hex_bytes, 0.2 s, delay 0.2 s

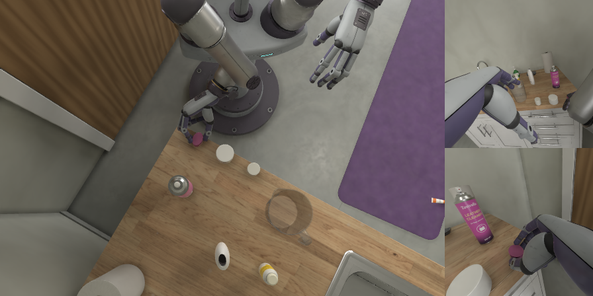R -76 1031 222, 0 62 -78, -99 -12 -9, 29, tips 16 27 137, 24 74 138, 6 71 138, -11 28 78. L 235 763 357, -40 88 -26, 12 33 94, 106, tips 17 12 136, 28 -115 137, 6 -116 138, -18 -116 134. Camera 1054, 0 98 18, 100 0 0

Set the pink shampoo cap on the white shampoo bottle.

98382D71C8148007EDDEB8008008008008008008008008008008057F1800800800800800800000800800800800800800800800800800800800
